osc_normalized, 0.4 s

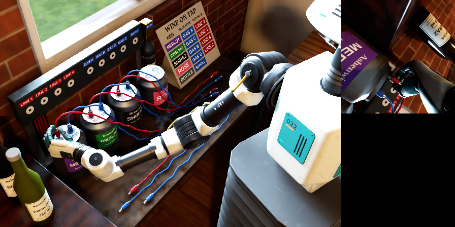R 484 -598 233, -20 -98 -1, 98 -20 -6, 10, tips 16 37 124, 22 62 126, 4 61 126, -12 54 122, -27 56 109. Base. Camera 608 303 1187, -38 -58 -72, -84 53 1

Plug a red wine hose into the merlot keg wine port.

[0.005, 0.004, -0.065, -0.003, -0.002, 0.004, 1.00, 0.001, 0.026, -0.012, 0.000, -0.013, -0.005, 0.000, 0.000, 0.000, 0.000, 0.000, 0.000, 0.000, 0.000, 0.000, 0.000, 0.000, 0.000]
